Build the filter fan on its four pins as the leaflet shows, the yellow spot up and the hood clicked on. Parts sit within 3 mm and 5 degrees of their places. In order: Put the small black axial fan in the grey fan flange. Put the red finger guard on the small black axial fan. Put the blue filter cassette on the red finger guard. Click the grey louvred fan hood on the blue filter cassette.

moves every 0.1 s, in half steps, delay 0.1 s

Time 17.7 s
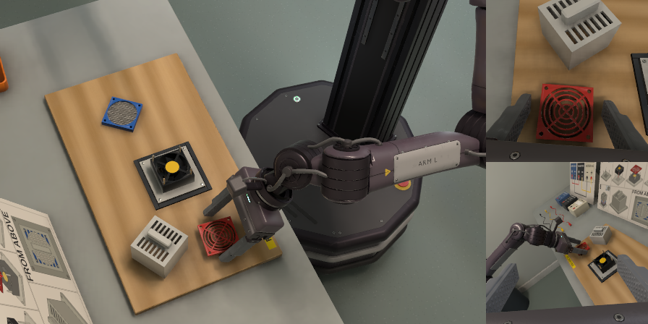C560 R488736492520531407409541494110e507762604 L513813394443580481468500595078e625777424

hold
hold
hold
hold
hold
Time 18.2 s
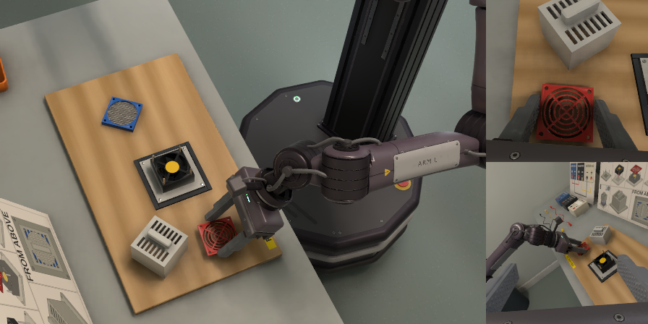C560 R488736492520531407409541494110e507762604 L513813394443580481468500595060e625777424

hold
L504500501500500500496
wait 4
L496476511500498500500
L489454528e471504503
L478450549500496500500
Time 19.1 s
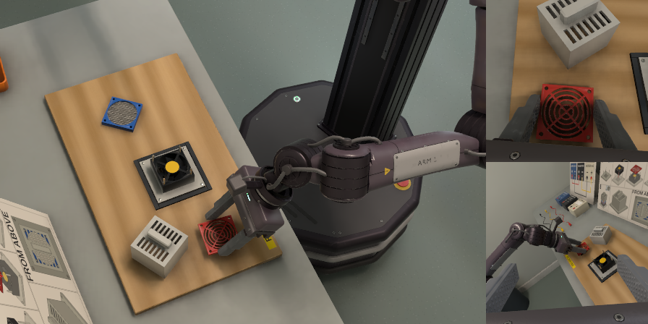C560 R488736492520531407409541494110e507762604 L512810396444580481468500595059e622777424

L469456567500494500500
L465462578500492500500
L464472580500492500500e440512526
L465482578500494500500e444514532
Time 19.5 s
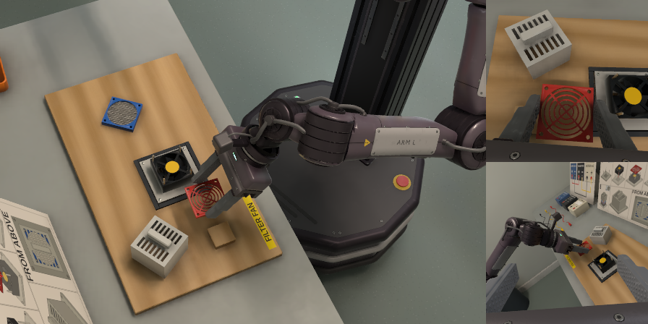C560 R488736492520531407409541494110e507762604 L505801411444580478463500593059e611779428

L466492575500494500500e451512530
L474502561500494500500
L484510541500496500500
L494506521
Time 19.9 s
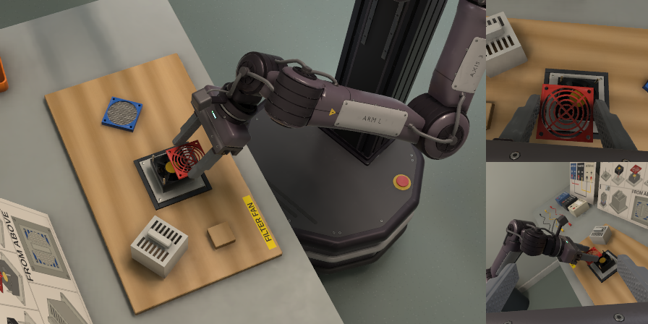C560 R488736492520531407409541494110e507763604 L498801425446580475459500591059e604781433

hold
hold
hold
L491502494
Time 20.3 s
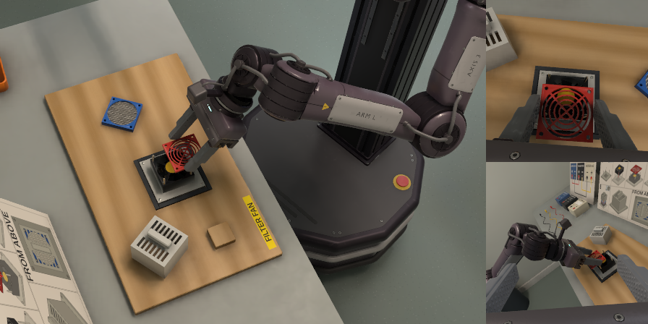C560 R488736492520531407409541494110e507763604 L497801428446580475459500591059e603781434

L480504490
L479506487
L482506491
L491506494
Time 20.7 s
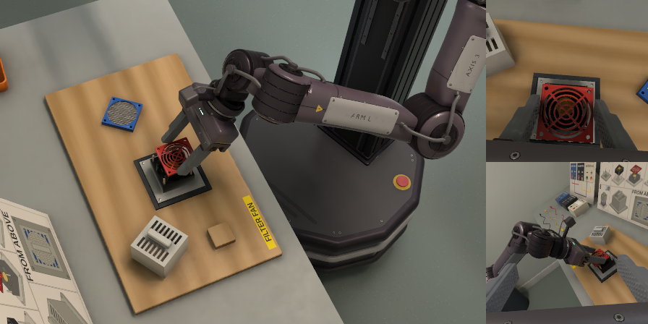C560 R488736492520531407409541494110e507763604 L493803426446580475459500591059e601779432

L499508497
L503508499
L503508499
L502514501
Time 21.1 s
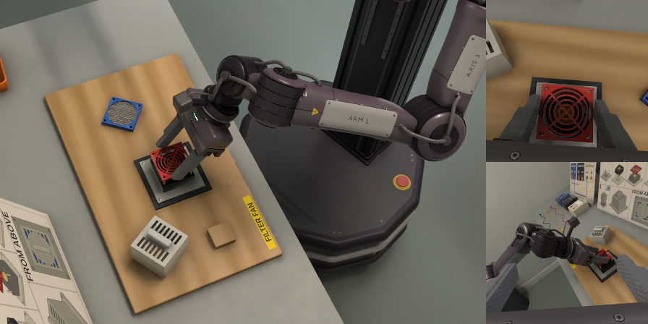C560 R488736492520531407409541494110e507763604 L492805425446580475459500591059e602778430

L502518501
L503512499
L504504501
L504500501
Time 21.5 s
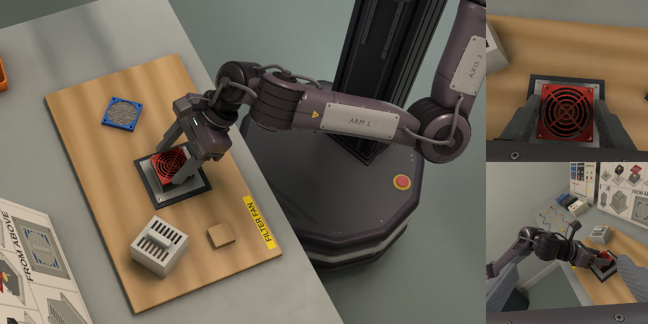C560 R488736492520531407409541494110e507763604 L491808425446580475459500591059e603778429

hold
hold
L503498499500500500519
hold
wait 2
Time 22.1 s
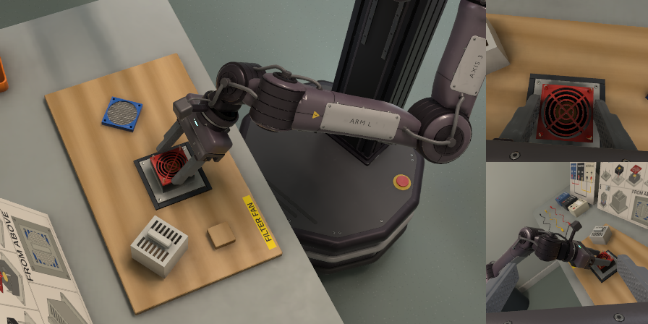C560 R488736492520531407409541494110e507763604 L492808425446580475459500591063e604778428

hold
hold
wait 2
L497472507499506502500
L491444518499514502500
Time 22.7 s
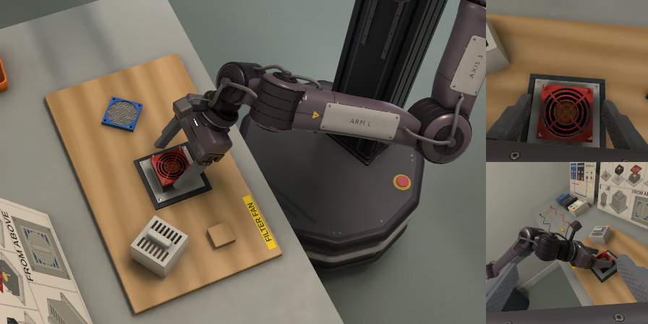C560 R488736492520531407409541494110e507763604 L491808425446580476459500591078e604778429

L482442534500524500500e456498519
L472458549500532500500e455494517
L464474559502536501500e460488508
L462488563501536503500e466486504
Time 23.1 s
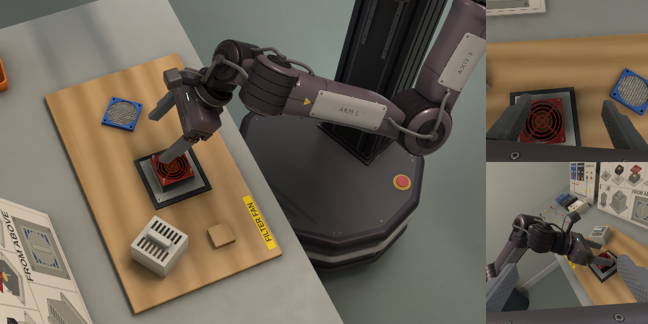C560 R488736492520531407409541494110e507763604 L485797436441580489482500598078e593776432

L463502565499536502500e471488503
L464510563499536502500e472488506
L465518561501536503500e473490509
L469524557501534503500e477490508
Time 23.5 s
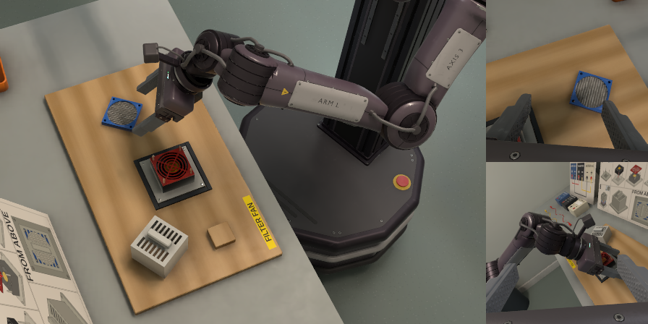C560 R488736492520531407409541494110e507763604 L477798448439579504506500600078e589774433

L479526543499528502500e482492508
L488522525499520502500
L495512513502510501500
hold
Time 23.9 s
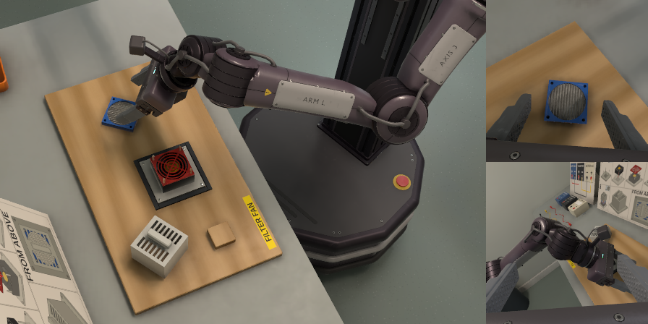C560 R488736492520531407409541494110e507762604 L472804457441579516525500597078e585773435

hold
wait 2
L493516502
L481534505
L483540506
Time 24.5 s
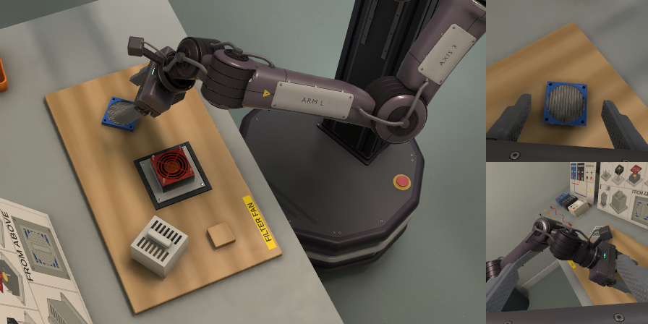C560 R488736492520531407409541494110e507762604 L471805457440579516525500597078e585773435

L488538504
L495532502
L499522502
L502512501
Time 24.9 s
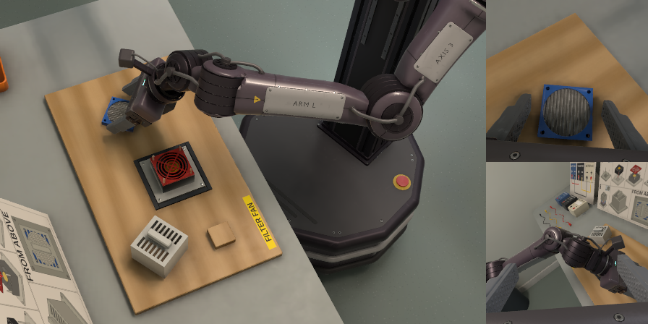C560 R488736492520531407409541494110e507762604 L467814458441579516525500597078e584773436

hold
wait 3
L504498500500500500478
hold
hold
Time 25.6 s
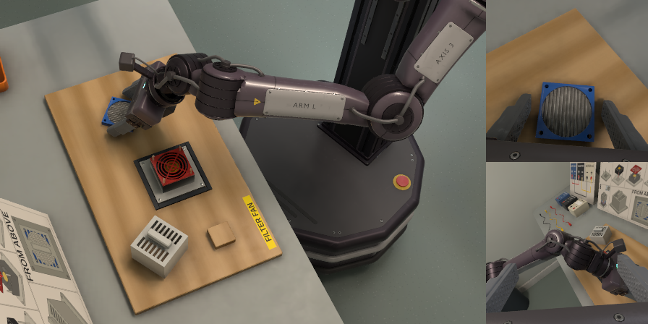C560 R488736492520531407409541494110e507762604 L467816458441579516525500597078e584774436

L502498501
hold
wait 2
L502498501499500502496
hold
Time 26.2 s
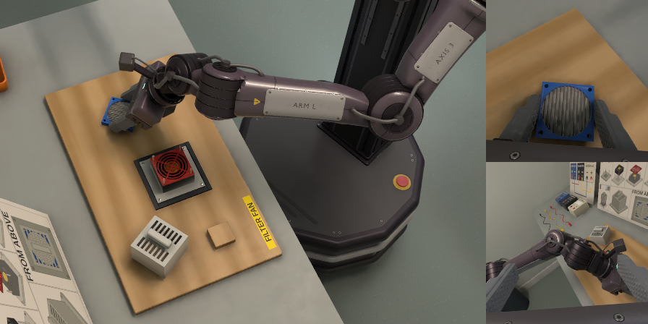C560 R488736492520531407409541494110e507762604 L467816458441579516525500597059e584774436

hold
L519476486500494500500
L533454472500486500500
L544450459500476500500e529512492
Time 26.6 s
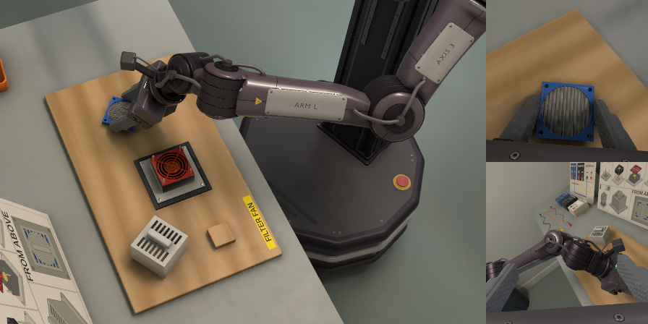C560 R488736492520531407409541494110e507762604 L469812456440578513522500598059e587774434

L551456453500468500500e533518498
L555460449500464500500
L556462447500462500500
L556468445500462500500
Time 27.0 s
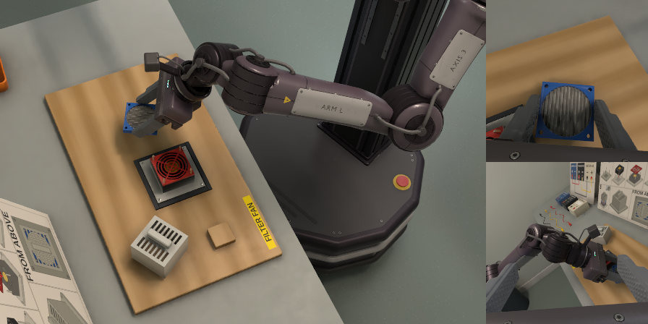C560 R488736492520531407409541494110e507762604 L480803445438578498497500600059e596778433

L559472444500464500500
L561482444501464498500e523518511
L557492447501466498500e523518513
L543508463498472499500e527512502
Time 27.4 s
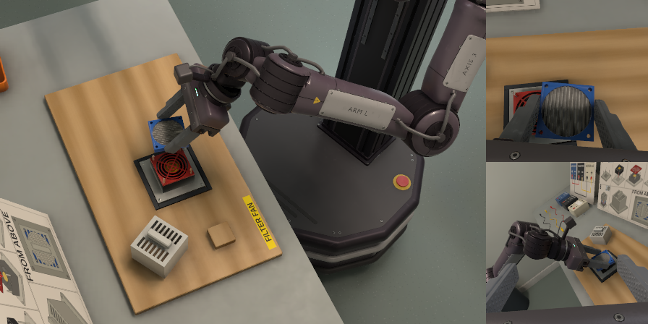C560 R488736492520531407409541494110e507762604 L493798433441578482470500595059e602782435

L527518476498480499500
L514514491500490500500
L506504496500496500500
hold
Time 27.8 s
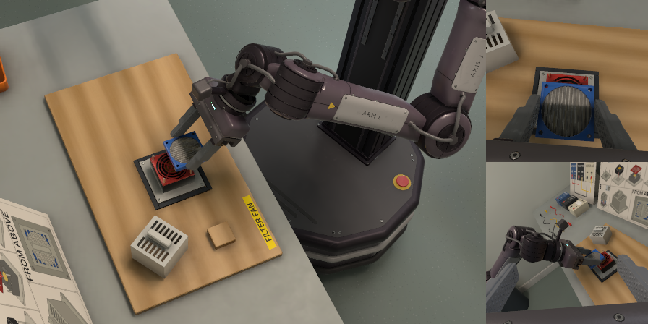C560 R488736492520531407409541494110e507763604 L498801428444579474459500591059e606782434

hold
L489500496
L478502489
L477504489
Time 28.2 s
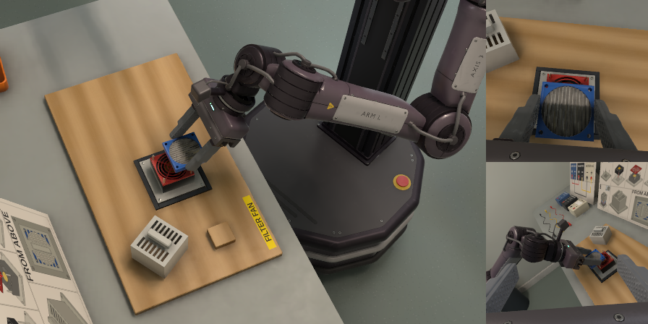C560 R488736492520531407409541494110e507763604 L496801427444579474458501591059e604781432

L481508493
L490508494
L497506497
L503506499
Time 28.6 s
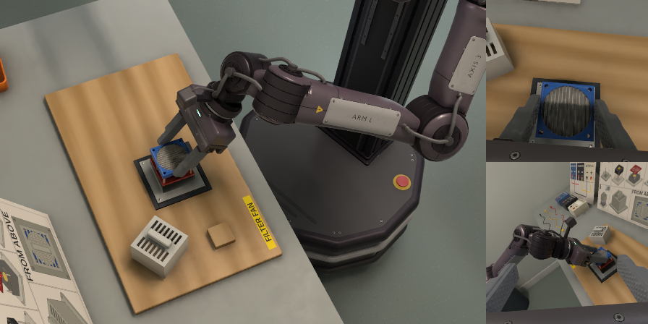C560 R488736492520531407409541494110e507763604 L492803425444579474458501591059e603779430

L504510501
L504512501
L503514499
L503510499
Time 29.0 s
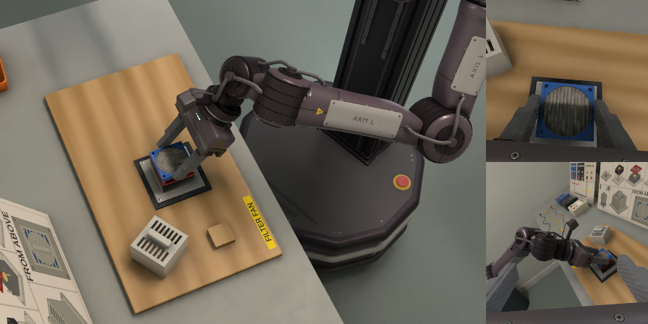C560 R488736492520531407409541494110e507763604 L492805426444579474458501591059e604779429

hold
L504500501
hold
hold
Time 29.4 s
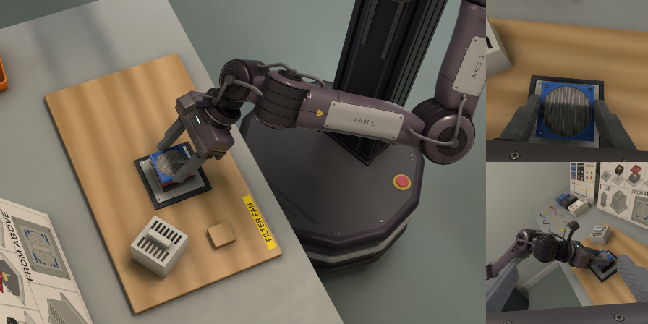C560 R488736492520531407409541494110e507763604 L492807425444579474458501591059e605778428

hold
L502498501502500501519
hold
hold
hold
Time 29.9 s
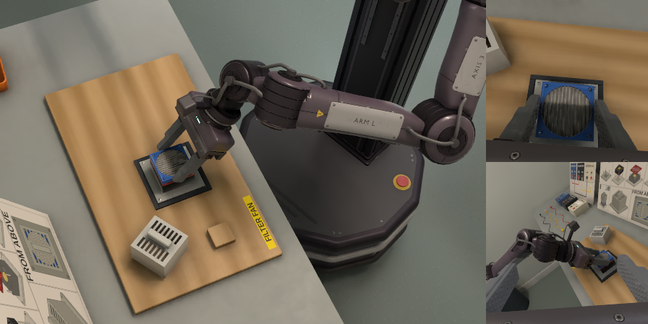C560 R488736492520531407409541494110e507763604 L492807426444579474458500591059e605779429

hold
L503498499
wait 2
L503466499500508500508
L500436494499518502500
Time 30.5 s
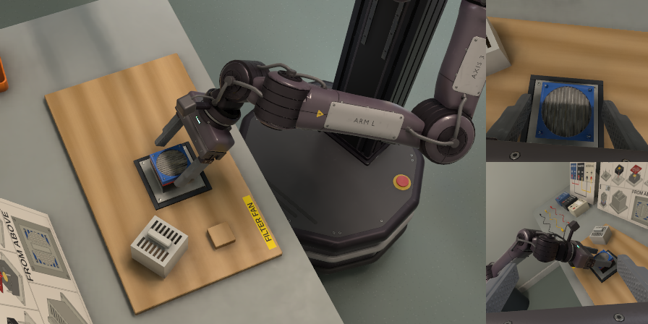C560 R488736492520531407409541494110e507763604 L492807426444579474458500591078e605779429

L500430485499528502500e466490504
L501436475500534500500e468478487
L502446462500538500500e482456458
L505460450501538498500e499440437
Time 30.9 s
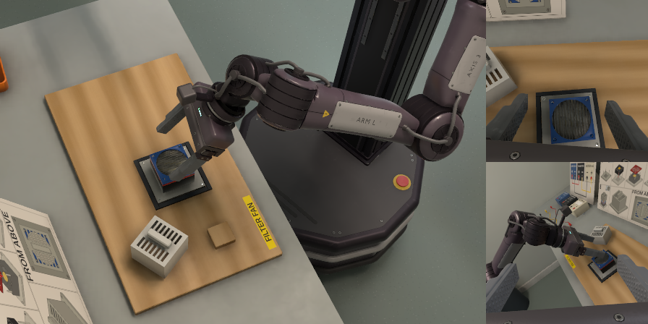C560 R488736492520531407409541494110e507763604 L491792421439578488481500598086e599774425

L503474443500536500500e511434435
L503486439500536500500e514436443
L505496438500538500500e508436452
L505504438500538500500e501436460
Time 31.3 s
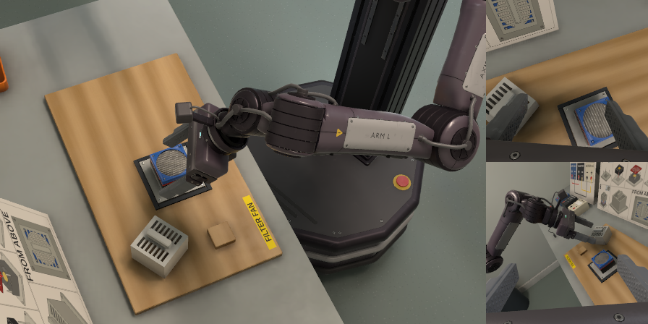C560 R488736492520531407409541494110e507763604 L491787410438579503506500600086e601763415

L503514437500538500500e489434468
L505520439502538501500e475432477
L505524444502536501500e460428486
L505528450500532500500e442428499
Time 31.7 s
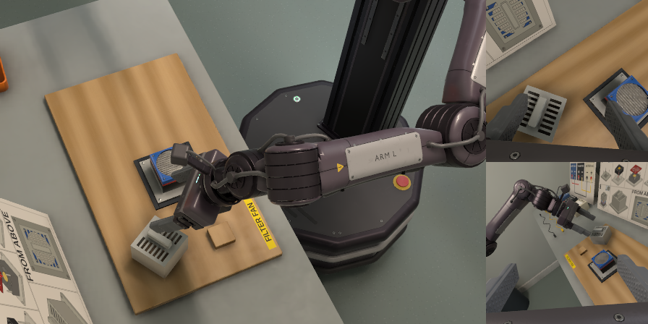C560 R488736492520531407409541494110e507763604 L492790396442579522535500594086e599748408

L507528462499528502500e434438510
L506524474499522502500e433446523
L505512487e450470519
L504500495498502499500e476486512
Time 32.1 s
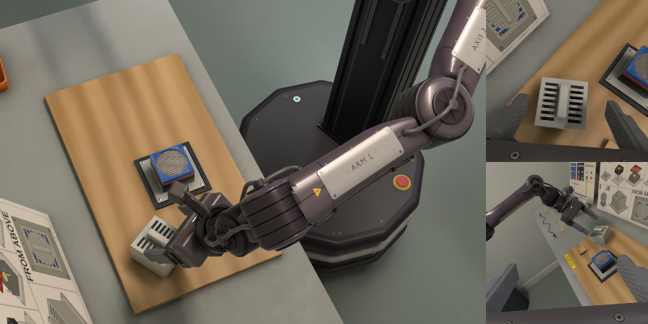C560 R488736492520531407409541494110e507763604 L492797386448578534555500583086e585733410

Le491494505
hold
hold
hold
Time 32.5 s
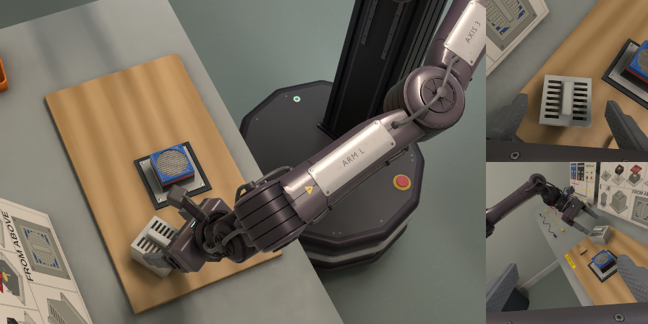C560 R488736492520531407409541494110e507763604 L492797386449579534555500583086e584733410

hold
L507498505
L508498507
hold
hold
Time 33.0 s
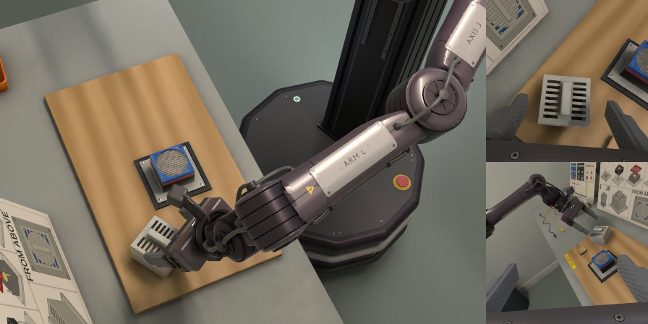C560 R488736492520531407409541494110e507763604 L493797387449579534555500583086e586734409

hold
hold
L492518510
L483540515
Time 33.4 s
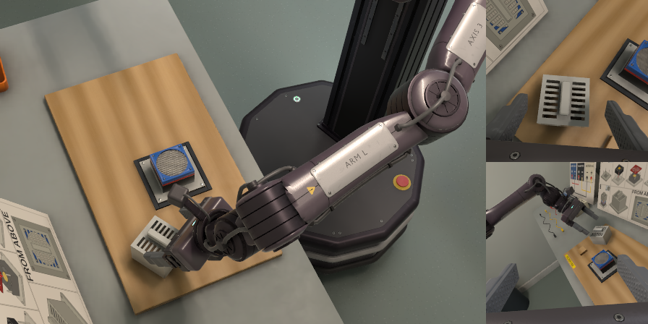C560 R488736492520531407409541494110e507763604 L492799387449579534555500583086e584734410

L483550515e464506527
L489548511e467506524
L498538506e472506521
L503526503
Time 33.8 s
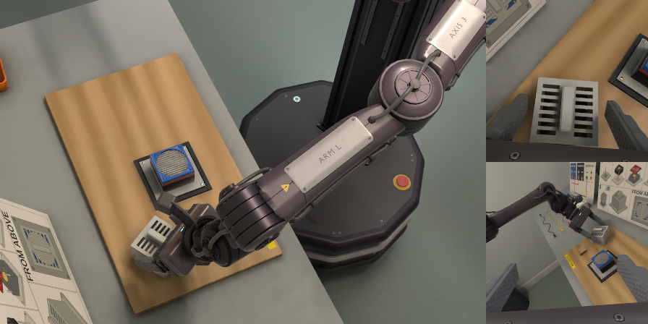C560 R488736492520531407409541494110e507763604 L488809389449579534555500583086e578736415

L505512504
hold
hold
hold
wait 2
